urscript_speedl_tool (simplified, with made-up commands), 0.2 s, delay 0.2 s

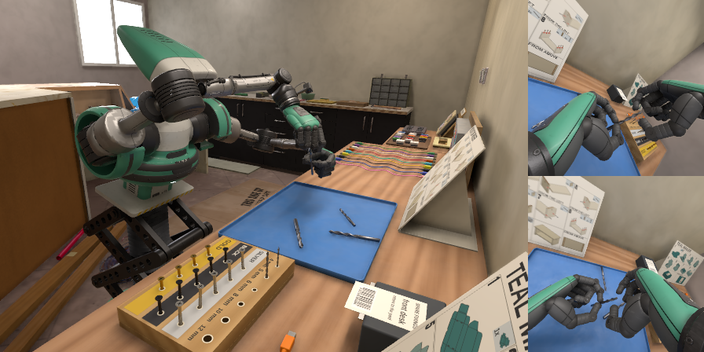R 136 227 891, 10 99 2, 60 -4 -80, 12, tips 17 28 106, 17 66 108, 6 43 74, -10 41 66, -21 39 60. L 145 264 897, -63 10 -77, -77 0 64, 0, tips 18 -38 106, 19 -53 108, 6 -45 64, -10 -42 58, -22 -41 52. Base. Camera 426, 1 32 95, 100 -4 0

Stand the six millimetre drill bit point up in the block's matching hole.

right: speedl(in_tool([0.001, -0.002, 0.001, 0.00, 0.00, 0.00]), a=5)
right: rq_move(224)
right: set_thumb([0.000, 0.000, 0.000])
right: set_index([0.000, 0.000, 0.000])
right: set_middle([0.000, 0.000, 0.000])
right: set_ring([0.000, 0.000, 0.000])
right: set_little([0.000, 0.000, 0.000])
left: speedl(in_tool([0.000, 0.000, 0.000, 0.00, 0.00, 0.00]), a=5)
left: rq_move(254)
left: set_thumb([0.000, 0.000, 0.000])
left: set_index([0.000, 0.000, 0.000])
left: set_middle([0.000, 0.000, 0.000])
left: set_ring([0.000, 0.000, 0.000])
left: set_little([0.000, 0.000, 0.000])
set_base([0.000, 0.000, 0.00])
